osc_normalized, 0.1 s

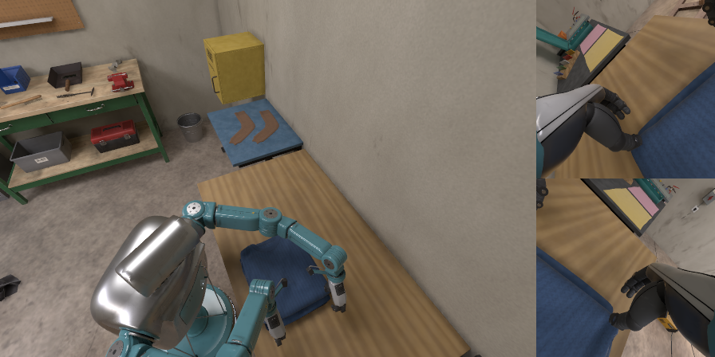R 491 -47 892, -11 16 -98, 56 -80 -19, 44, tips 16 17 124, 21 76 125, 4 76 125. L 686 90 888, -11 16 -98, -56 80 19, 44, tips 15 -17 125, 21 -77 125, 4 -76 125. Base. Camera 527 -250 1924, -15 65 -75, 98 20 -2

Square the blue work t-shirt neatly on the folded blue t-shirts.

[-0.002, 0.007, -0.003, 0.000, 0.000, 0.000, 0.08, 0.000, 0.000, 0.000, 0.000, 0.000, 0.000, 0.000, 0.000, 0.000, -0.002, 0.008, 0.006, 0.000, 0.000, 0.000, 0.07, 0.000, 0.000, 0.000, 0.000, 0.000, 0.000, 0.000, 0.000, 0.000, 0.000, 0.000, 0.000]
